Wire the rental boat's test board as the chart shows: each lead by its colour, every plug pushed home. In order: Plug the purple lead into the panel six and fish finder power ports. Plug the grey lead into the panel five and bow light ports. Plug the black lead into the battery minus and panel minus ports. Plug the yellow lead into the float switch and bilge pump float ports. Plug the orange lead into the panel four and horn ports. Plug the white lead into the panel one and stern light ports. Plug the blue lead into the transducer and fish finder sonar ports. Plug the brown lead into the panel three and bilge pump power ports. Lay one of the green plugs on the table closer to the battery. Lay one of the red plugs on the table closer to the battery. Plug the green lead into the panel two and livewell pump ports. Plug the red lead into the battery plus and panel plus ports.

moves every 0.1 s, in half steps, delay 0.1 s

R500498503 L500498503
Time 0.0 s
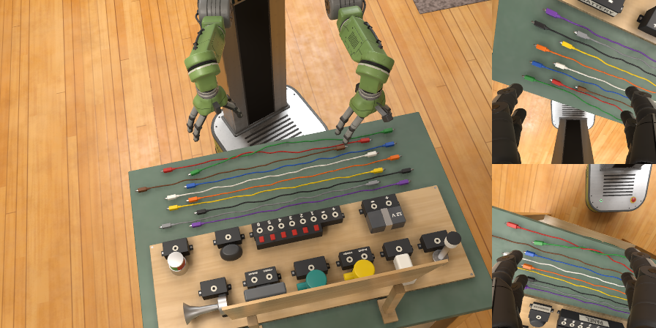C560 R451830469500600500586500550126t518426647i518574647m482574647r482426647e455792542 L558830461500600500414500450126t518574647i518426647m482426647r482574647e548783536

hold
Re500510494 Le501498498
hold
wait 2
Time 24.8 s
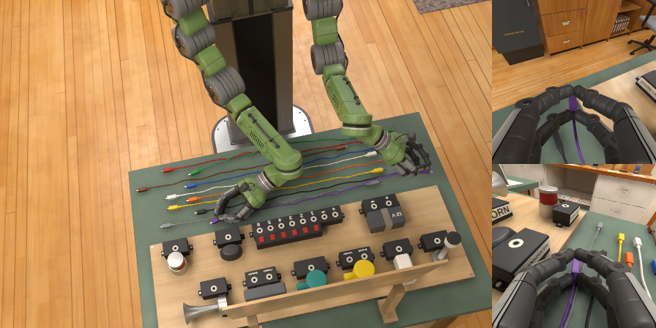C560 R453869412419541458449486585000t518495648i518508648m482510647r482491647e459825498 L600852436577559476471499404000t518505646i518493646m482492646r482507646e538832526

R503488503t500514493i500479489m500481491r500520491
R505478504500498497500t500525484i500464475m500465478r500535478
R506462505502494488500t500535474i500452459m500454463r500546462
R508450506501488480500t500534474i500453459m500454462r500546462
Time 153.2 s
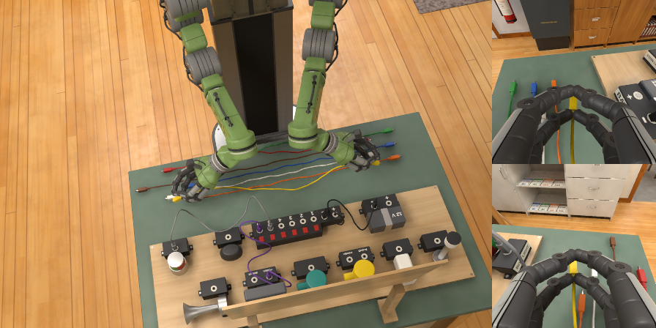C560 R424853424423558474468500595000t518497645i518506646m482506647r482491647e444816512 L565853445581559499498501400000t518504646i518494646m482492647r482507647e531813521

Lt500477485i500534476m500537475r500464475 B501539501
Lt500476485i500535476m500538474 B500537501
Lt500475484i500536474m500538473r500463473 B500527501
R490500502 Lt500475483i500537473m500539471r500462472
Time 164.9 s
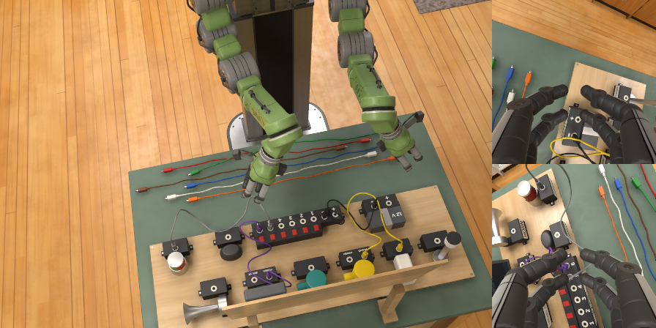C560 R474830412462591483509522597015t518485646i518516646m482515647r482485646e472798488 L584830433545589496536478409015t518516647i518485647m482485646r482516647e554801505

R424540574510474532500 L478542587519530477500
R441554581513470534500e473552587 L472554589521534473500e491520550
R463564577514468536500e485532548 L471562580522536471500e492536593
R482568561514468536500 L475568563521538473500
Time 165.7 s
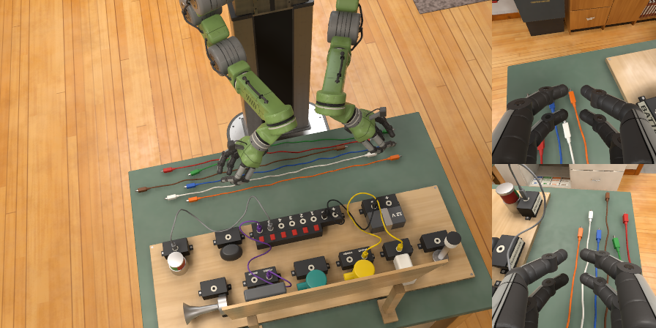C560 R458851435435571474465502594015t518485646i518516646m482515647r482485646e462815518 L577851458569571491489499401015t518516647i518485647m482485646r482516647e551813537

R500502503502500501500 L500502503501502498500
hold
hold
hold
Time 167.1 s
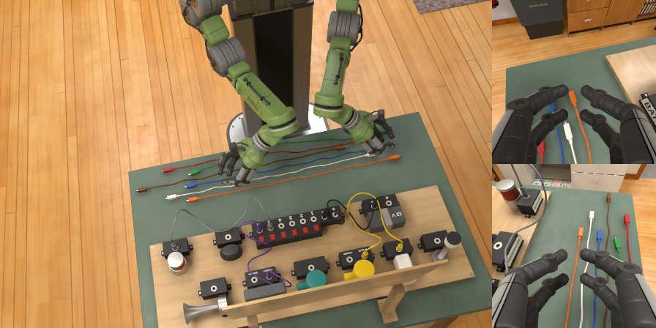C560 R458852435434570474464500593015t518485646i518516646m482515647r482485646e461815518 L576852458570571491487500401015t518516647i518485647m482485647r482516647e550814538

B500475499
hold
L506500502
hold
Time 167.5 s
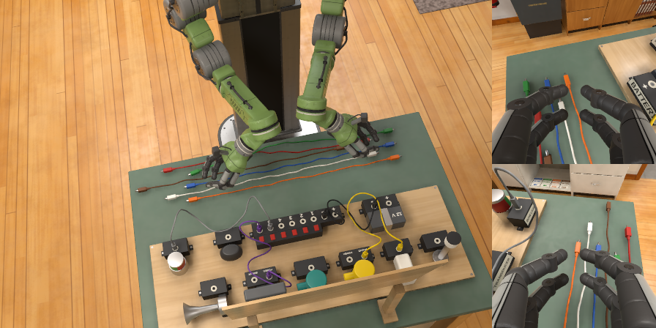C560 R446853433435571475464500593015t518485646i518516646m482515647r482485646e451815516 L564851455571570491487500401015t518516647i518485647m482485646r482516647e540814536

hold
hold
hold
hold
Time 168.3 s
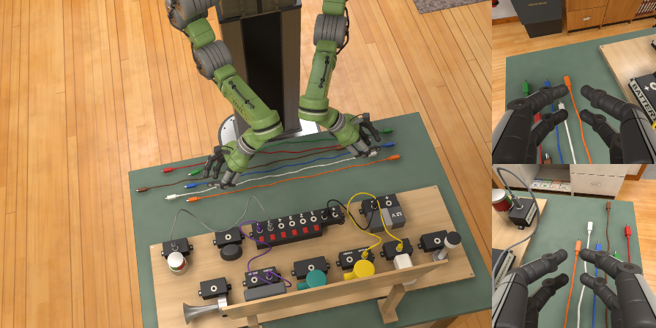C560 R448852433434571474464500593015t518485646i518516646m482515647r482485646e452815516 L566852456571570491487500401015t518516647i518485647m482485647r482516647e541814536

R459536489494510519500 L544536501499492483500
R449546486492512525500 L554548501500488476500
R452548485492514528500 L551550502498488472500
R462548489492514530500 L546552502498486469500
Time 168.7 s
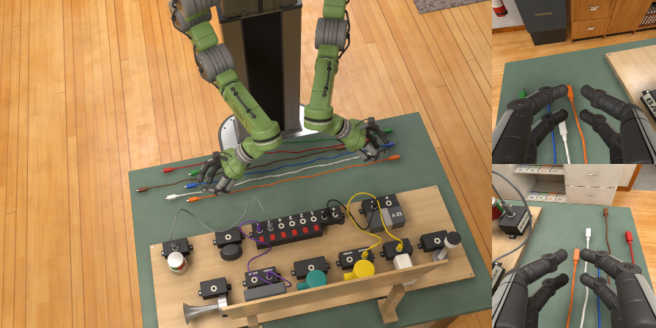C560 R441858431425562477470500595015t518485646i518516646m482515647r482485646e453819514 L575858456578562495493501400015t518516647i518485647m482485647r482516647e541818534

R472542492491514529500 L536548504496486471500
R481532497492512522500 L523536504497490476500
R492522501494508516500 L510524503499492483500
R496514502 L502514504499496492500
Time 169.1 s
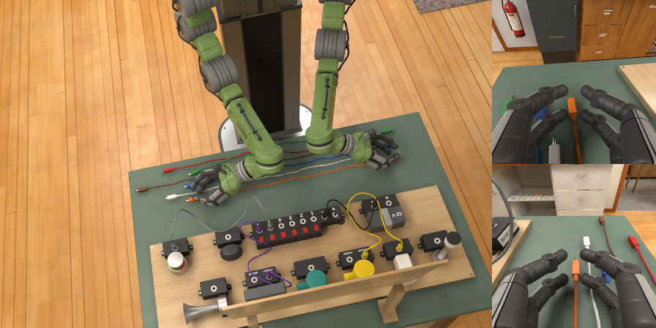C560 R435867429412544483480500598015t518485646i518516646m482515647r482485646e456822507 L583868456589545502503500400015t518516647i518485647m482485647r482516647e540823529

R499510502 L500508503
R500504503500500500500 L499504502
R500500503 L499502502500500500500
hold
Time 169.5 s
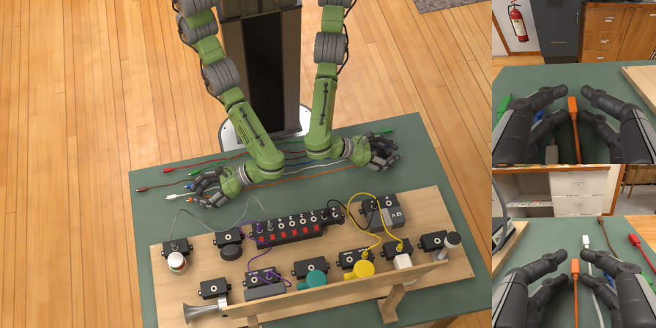C560 R434869429410540483482500598015t518485646i518516646m482515647r482485646e457823506 L584870456591541504504500400015t518516647i518485647m482485647r482516647e540823527

Rt500502500i500498500m500497500r500503500 Lt500497500i500503500m500503500r500497500
Rt500505500i500495500m500495500r500505500 Lt500495500i500505500m500505500r500495500
Rm500495500 L500502503i500505500r500495500
Rt500505500i500495500m500494500r500505500 Lt500495500i500506500m500506500r500494500
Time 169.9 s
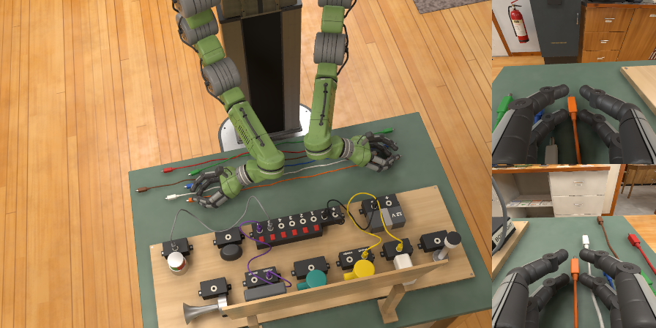C560 R434869429410540483482500598012t518487646i518514646m482514647r482487647e457823506 L583870456591541504505500400011t518513647i518487647m482485647r482514647e540823527

Rt500505500i500495500m500494500r500505500 Lt500495500i500506500m500507499r500494500
Rt500505500i500495500m500494500r500505500 Lt500495500i500506500m500502499r500499500
Rt500505500i500495500m500499499r500500499 L502504501t500497500i500502500m500504499r500497499
Rt500505500i500495500r500500499 Lt500493496i500512493m500516493r500485493
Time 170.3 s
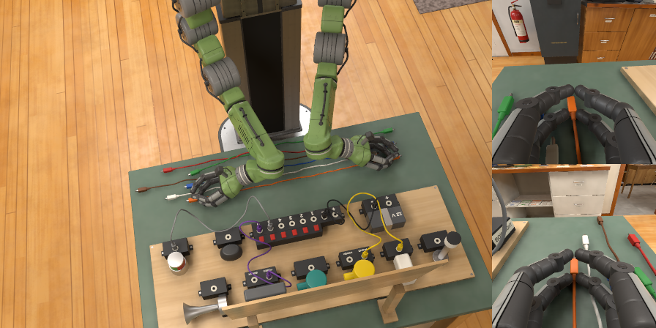C560 R434869429410540483482500598000t518493646i518508647m482509648r482490647e457823506 L583869456591541504505500400000t518507647i518493647m482486648r482510648e540823527

Rt500505500i500494500 L500502503t500481489i500528482m500533482r500469482
R503492503t500506499i500493499 L499496502t500478485i500533476m500538476r500465476
R506480502t500505497i500492496m500493498r500506498 L496484499499502502500t500481489i500528482m500533481r500471482
R509464502502494491500t500516491i500476486m500478489r500521490 L492464501499508507500t500481488i500529481m500532481r500471481
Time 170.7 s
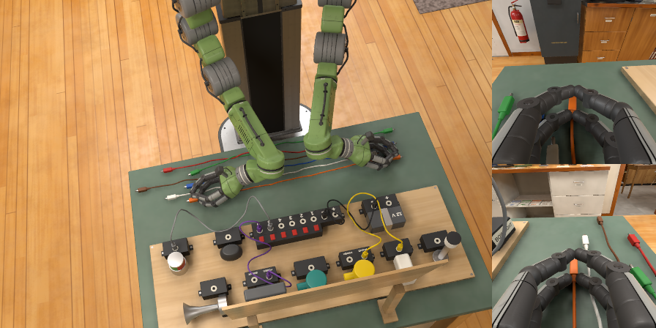C560 R434869429410540483482500598000t518495648i518507649m482510647r482489647e457823506 L583869457591541504505500400000t518505645i518495645m482490646r482506646e540823527

R512450505503486484500t500508495i500486493m500488496r500511496 L487450502500512516500t500480488i500530480m500533480r500470480
R512442508506482481500t500503498i500493497m500497499r500503499 L486442501502516520500t500479488i500531480m500534479r500469479
R510442506506482481500 L487442500500518521500t500479487i500532479m500535478r500468478
R509452502504486483500i500494497 L490452499500516518500t500478486i500533477m500536476r500467477
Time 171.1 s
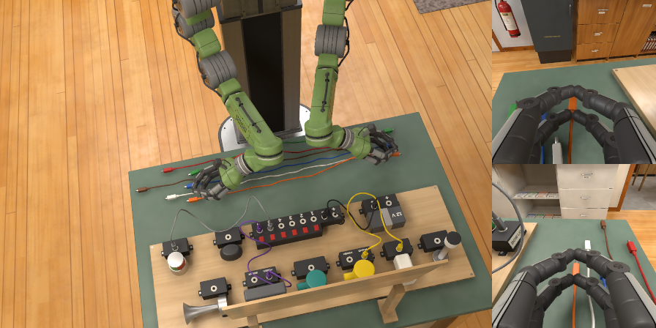C560 R437860430416550477473499596000t518495647i518506648m482505646r482493646e454820512 L581860456587550497496500400000t518505645i518495645m482490646r482506646e541820533

R507464501505490485500t500504498r500503499 L494464498501512514500t500477486i500534477r500466476
R504480501504494493500 L497480497t500476485i500535475m500537474r500465475
Rt500503498i500494497 L498492499500502503500t500476484i500536474m500538473r500464473
Lt500475483i500536473m500539472r500463472
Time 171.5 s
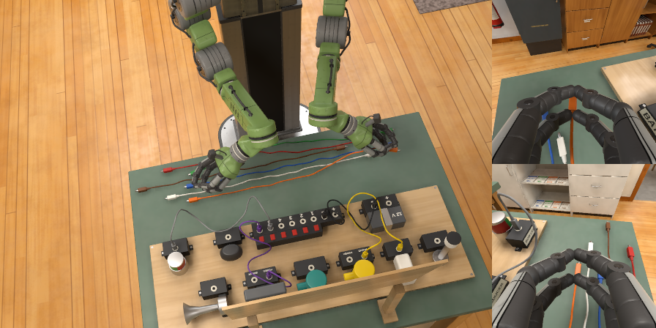C560 R439852430424559472465500594000t518494647i518506647m482506646r482493646e451818516 L579853455580559489487500401000t518505645i518495645m482491646r482506646e542817538

Lt500474483i500537472m500540471r500462471
Ri500495497m500497498 L499500504i500538471m500541470r500461470
Lt500473482i500539470m500542469r500460469
Rt500503498i500495498 L499500504t500473481i500540469m500543468r500460468
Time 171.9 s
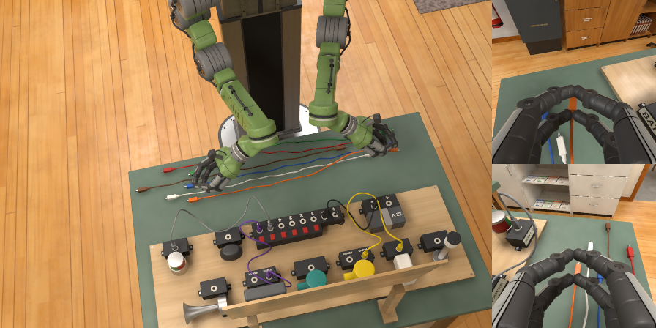C560 R439852430424559472465499594000t518494647i518506647m482506646r482493646e451818516 L579853455580559489487500401000t518504645i518495645m482491646r482506646e542817538

R499500502i500495498m500497499 L499500504t500472481i500540468m500543467r500459467
Lt500471480i500541467m500544466r500458466
L499500502t500471479i500542465m500545464r500457464
Lt500470478i500543464m500546463r500457463
hold
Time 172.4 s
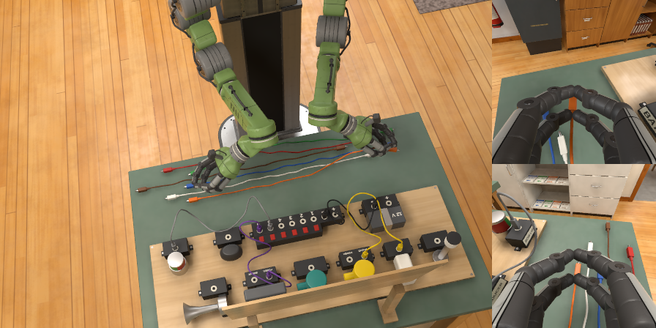C560 R438852430424559472465499594000t518494646i518506647m482506646r482493646e451818516 L579853455580559489487500401000t518504645i518495645m482491646r482506646e542818538

hold
R509490505501500496500t500501499i500497498m500498499r500502499
R521484510502500491500t500495500i500503500m500503500r500498500
R534502513504500483500t500490500i500510500m500508500r500493500
R542528515507500480500t500489501i500512501m500509501r500492501
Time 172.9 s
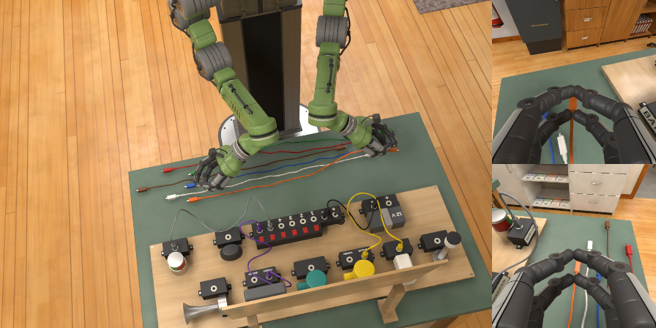C560 R441851431426561472465500594000t518492646i518507646m482507646r482492646e451817516 L579853455580559489487500401000t518504645i518495645m482491646r482506646e542818538

R535534511506500484500
R522528505503500490500t500497500i500504500
R510514503t500500499
R503504503t500501500i500499500
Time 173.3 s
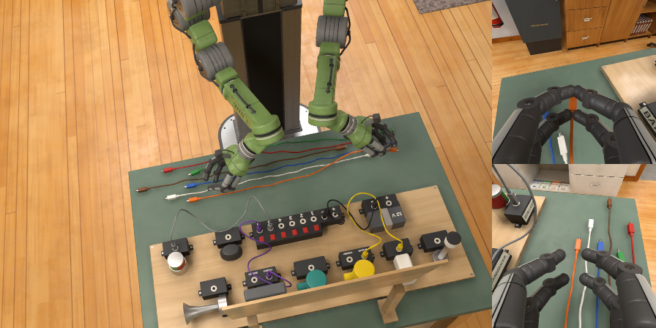C560 R448857433433570475465500594020t518482647i518518647m482515647r482485647e452817515 L579853455580559489487500401000t518504645i518495645m482491646r482506646e542818538

Rt500501500i500499500
hold
R496500502499500502500t500501500
R478508495498506509500i500499500
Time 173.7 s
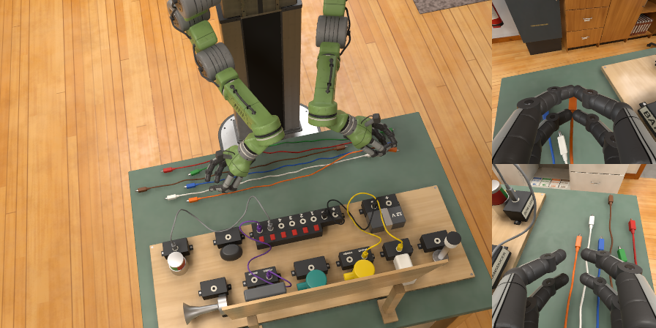C560 R448858433434571475465500594018t518483646i518517647m482515647r482485647e452818515 L579853455580559489487500401000t518504645i518495645m482491646r482506646e542818538

R458520488496510517500t500501500
R452526485492512525500
R452530488492514528500
R461530490492514530500
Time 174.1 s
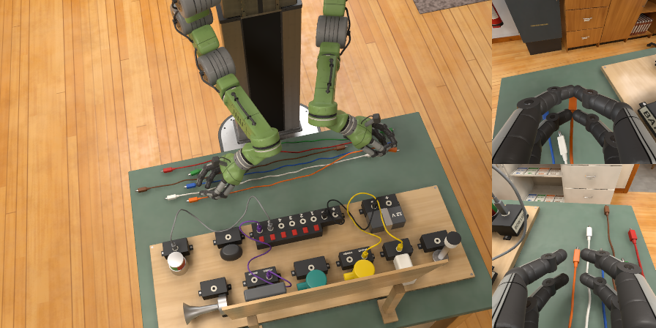C560 R440862430423559478472499596016t518484646i518516647m482515647r482485647e453820513 L579853455580559489487500401000t518504645i518495645m482491646r482506646e542818538

R471530494492514528500
R484526497493512523500
R493520499494508516500
R499514502
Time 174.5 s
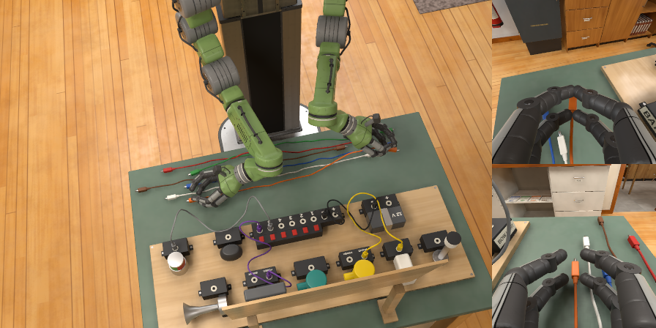C560 R434868429411543484482500598016t518484646i518516647m482515647r482485647e456823506 L579853455580559489487500401000t518504645i518495645m482491646r482506646e542818538

R500508503499500502500
R499504504
hold
hold
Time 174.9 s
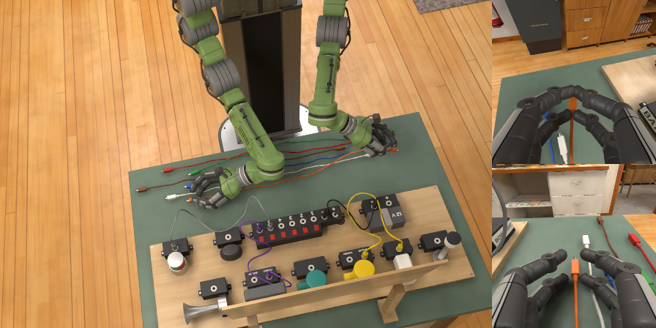C560 R434870429410541484483500599016t518484646i518516647m482515647r482485647e457823505 L579853455580559489487500401000t518504645i518495645m482491646r482506646e542818538

Rt500502501i500497500m500497500r500503500
Rt500504501i500495500m500495500r500506500
Rt500505500i500494500m500494500
Rt500506500i500494500m500494500r500506500
Rt500506500i500494500m500494500r500506500
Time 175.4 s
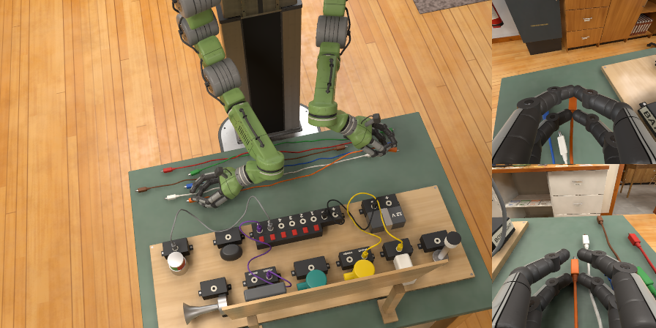C560 R434870429410541484483500599007t518488647i518511647m482511647r482490647e457823505 L579853455580559489487500401000t518504645i518495645m482491646r482506646e542818538

Rt500505500i500494500m500496500r500503500
Rt500506500i500494500m500499499r500501499
Rt500506500i500494500
Rt500507499i500493499
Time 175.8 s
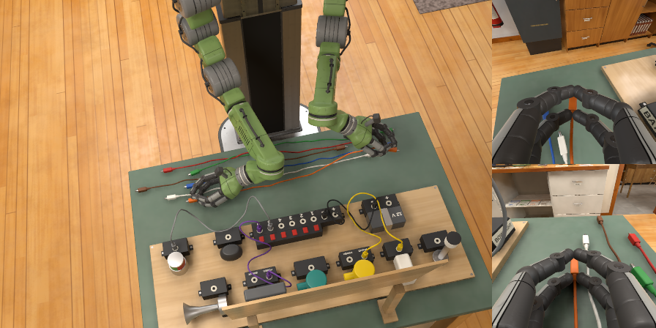C560 R434869429410541484483500599000t518494648i518507648m482511648r482491647e457823505 L579853455580559489487500401000t518504645i518495645m482491646r482506646e542818538

R502492501t500510494i500484492m500483493r500516493
R506482502t500522486i500467479m500466482r500533482
R509464502502494491500t500532476i500454462m500454466r500545466
R510450503505488485500t500535473i500452457m500452460r500548460
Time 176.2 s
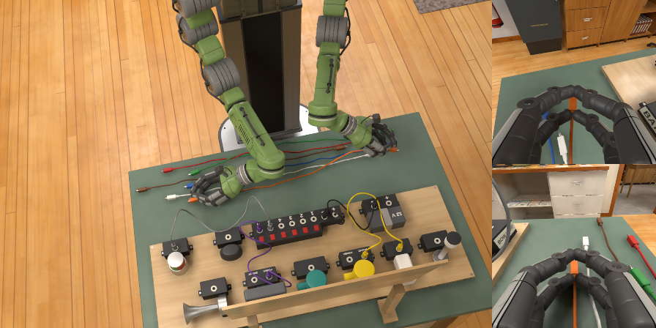C560 R435867429411542484482500598000t518496647i518505648m482508647r482493647e457823505 L579853455580559489487500401000t518504645i518495645m482491646r482506646e542818538

R510442506506484481500t500534474
R510444506504482480500
R510452503504484483500t500533475
R507462501503488487500
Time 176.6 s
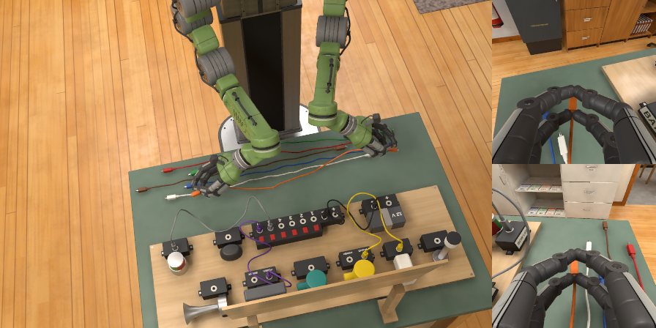C560 R437856429420555475470500595000t518497646i518506648m482508647r482493647e453820513 L579853456580559489487500401000t518504645i518495645m482491646r482506646e542818538

R504478501
R502494501501498498500
hold
hold
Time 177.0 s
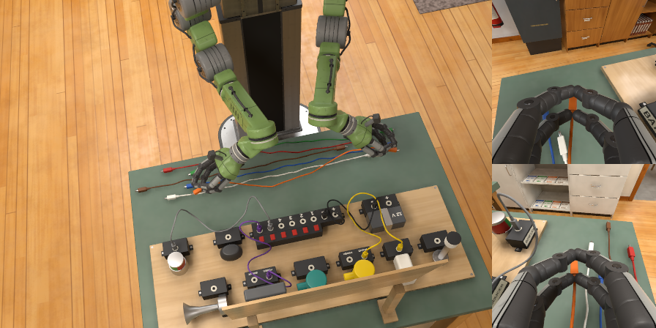C560 R438852429424559472466500594000t518497646i518506648m482508647r482493647e451818515 L579853455580559489487500401000t518504645i518495645m482491646r482506646e542818538

hold
hold
hold
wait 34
R493482499498504496500 L490482499497496503500
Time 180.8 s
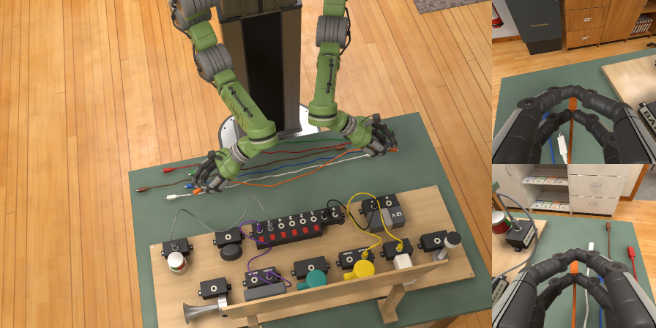C560 R438852429424559472466500594000t518497646i518506648m482508647r482493647e451818515 L579853455580559489487500401000t518504645i518495645m482491646r482506646e542818538

R484464497495508490500e498480493 L478464495494490508500e498496493
R477446490495514485500 L465444486490486512500
R470434482494518479500 L455432475487480518500
R466426466491522474500 L447424460485476524500
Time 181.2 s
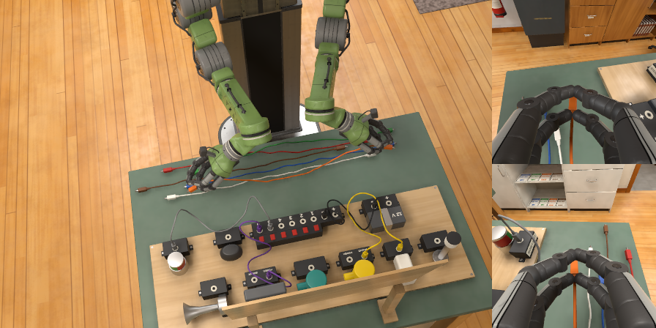C560 R435844428427564476473506596000t518497646i518506648m482508647r482493647e451815514 L573844453577564491495493400000t518504645i518495645m482491646r482506646e541816535

R464428453488524471500 L442426448482472527500
R464434440488526468500 L438434434479470527500
R468444430487528466500 L439444424478470529500
R473458424487528466500 L441456415477470530500
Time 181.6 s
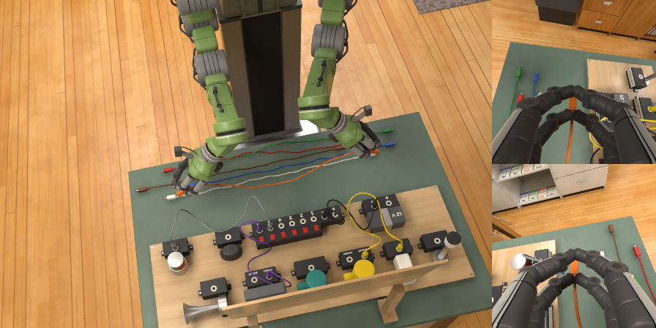C560 R428830416440578483494517598000t518497646i518506648m482508647r482493647e451807501 L560830441564577496518480404000t518504645i518495645m482491646r482506646e537805518

R478468421486528467500 L443468412476468532500e483450406
R484478420485530466500 L442478411476468532500e487448413
R490486423483530464500e486482451 L442486411476468532500r500456463e489458420
R496492425484530463500 L438492413474468533500
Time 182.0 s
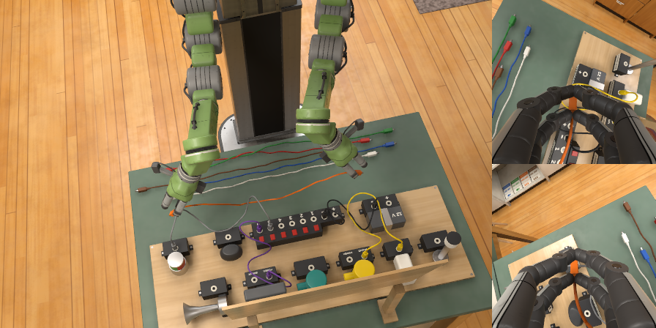C560 R424825399458590487522524594000t518497646i518506648m482508647r482493647e448798481 L547825421546588496546472415000t518504645i518495645m482491646r482506646e533794498

R502496430484532460500 L434496417472466536500
R508498441483532459500 L429500426470464538500m500545463
R515504455483534459500 L423504437470462538500
R523504470481534458500 L419506450469462536500
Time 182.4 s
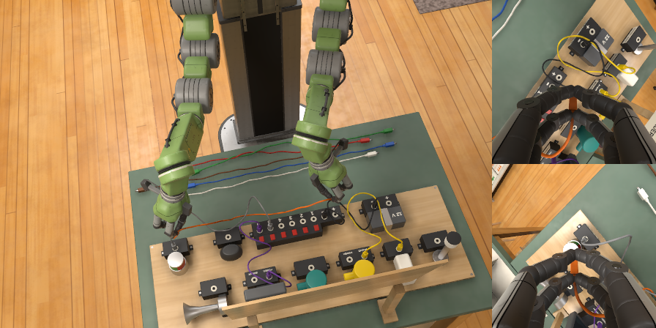C560 R425825384481597484551523583000t518497646i518506648m482508647r482493647e442792467 L531825403525596488573473437000t518504645i518495645m482491646r482506646e530791483

R530506483481534458500 L419508462469462536500
R535508496481536458500 L420510474469464539500
R541510504484534457500 L422510483469464539500
R542512512486532461500 L433512493473466535500
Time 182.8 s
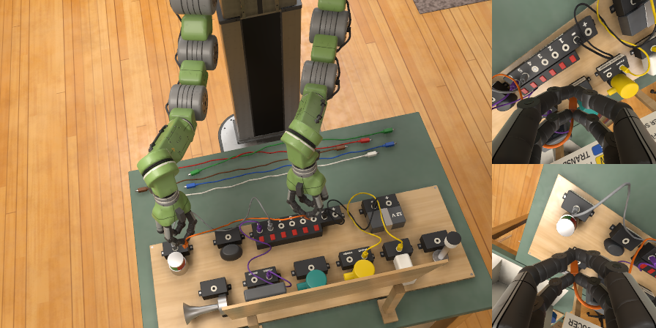C560 R431826380506596473576513563000t518497646i518506648m482508647r482493647e438797465 L513826394505596472593485465000t518504645i518495645m482491646r482506646e527798479

R540510515486528467500 L443512499477470530500
R535510517491518477500 L456510502485480521500
R530506515496508489500 L466508505491490511500
R519502508498502496500 L482504503
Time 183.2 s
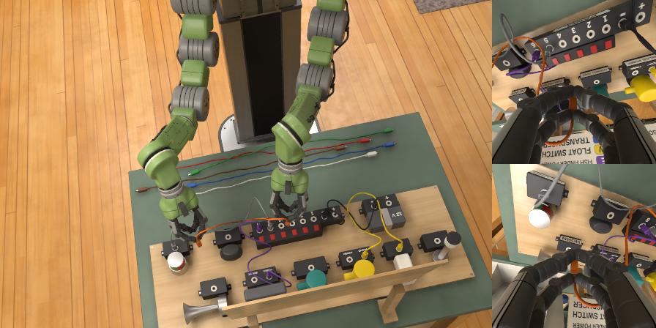C560 R439828382520591463587500548000t518497646i518506648m482508647r482493647e437808471 L501828393494591459599499485000t518504645i518495645m482491646r482506646e524807483

R507500504 L496502502
hold
hold
L502498504
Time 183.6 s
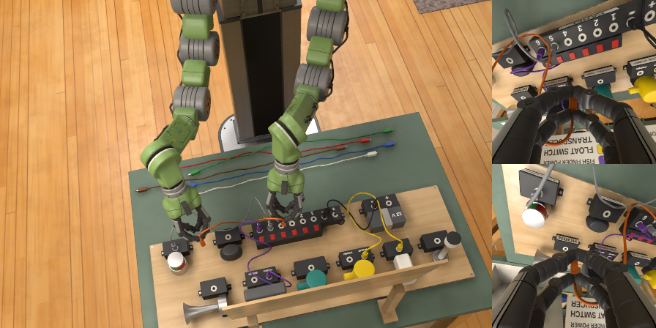C560 R441828382521591463588500548000t518497646i518506648m482508647r482493647e438809473 L499828393494591458599500485000t518504645i518495645m482491646r482506646e523808484

hold
R502496504 L502496504
R505496504 L503496503
hold
L503498503
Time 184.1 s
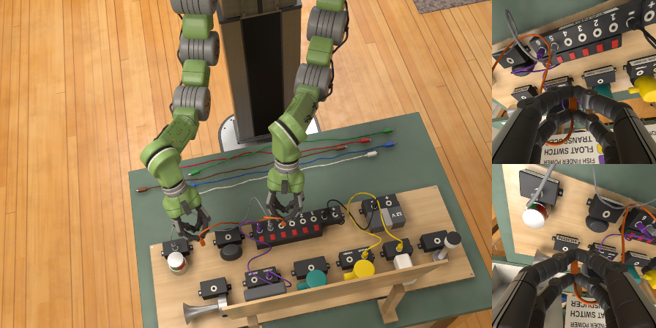C560 R441828382521591463588500548000t518497646i518506648m482508647r482493647e438809473 L499828393494591458599500485000t518504645i518495645m482491646r482506646e523808484

hold
hold
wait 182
R507498480502504501500 L501500514497504500500
R512500455504512501500 L499506528496506502500
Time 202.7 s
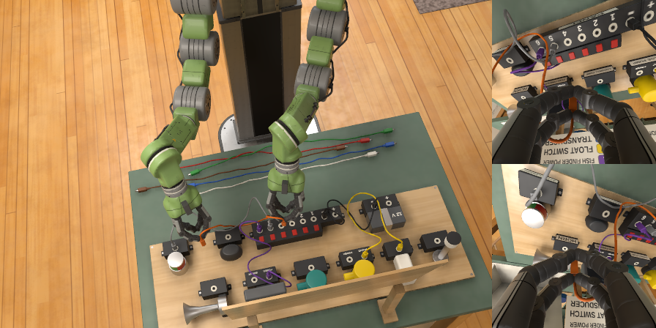C560 R441828382520591463588500548000t518497646i518506648m482508647r482493647e438809473 L499828393494591458599500485000t518504645i518495645m482491646r482506646e524808484

R520510433507520504500 L499522541492512503500
R524524420509528505500 L499538547489516504500
R524540429509532505500 L502560544486518504500
R519552447509532505500 L503572534486520504500
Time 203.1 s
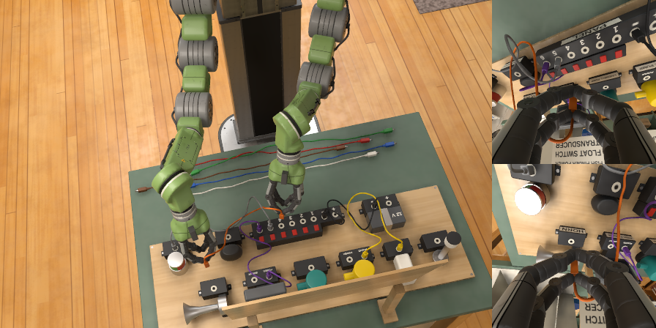C560 R445832367513593467594499533000t518497646i518506648m482508647r482493647e441802462 L498834401488587453597500475000t518504645i518495645m482491646r482506646e526817493

R512552471506526505500 L502568520490514502500
R508542488503516503500 L502550510495508503500
R503524500 L500526506
R500506503
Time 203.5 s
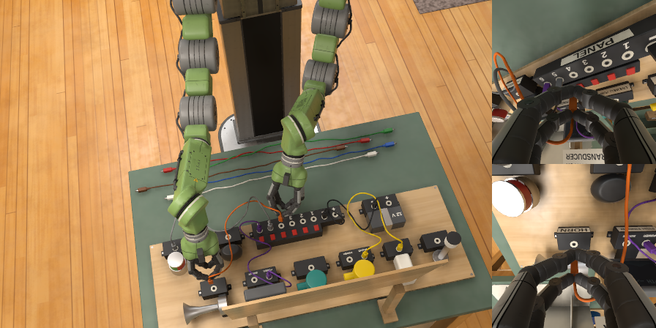C560 R447843361506595471598500518000t518497646i518506648m482508647r482493647e444797456 L498847404481584449594501466000t518504645i518495645m482491646r482506646e530827503

hold
hold
hold
hold
L503500500
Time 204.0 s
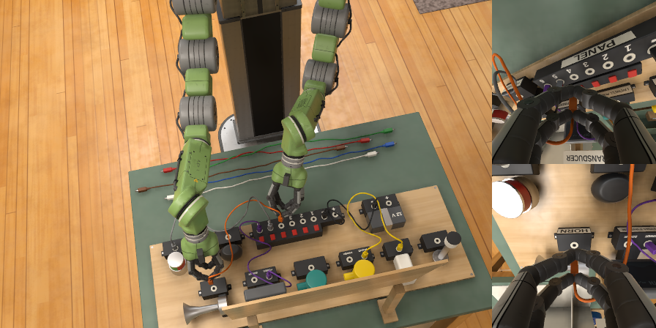C560 R447843361506595470598500518000t518497646i518506648m482508647r482493647e444798456 L498847405481584449594501466000t518504645i518495645m482491646r482506646e530827504

hold
L502498501
hold
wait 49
R503522503 L503512503498500499500
